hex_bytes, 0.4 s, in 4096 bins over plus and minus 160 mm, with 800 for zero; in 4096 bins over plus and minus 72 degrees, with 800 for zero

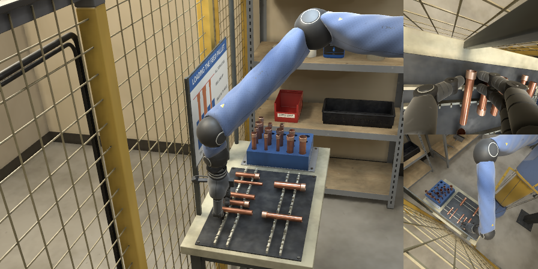R 0 945 1294, 2 95 31, 19 -31 93, 27, tips 0 -25 177, 15 24 178, -15 24 178. Base. Camera 976, -3 46 89, 100 7 0

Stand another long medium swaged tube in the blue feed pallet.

8097F67F8800800800D30800800800800800800800800800800800800
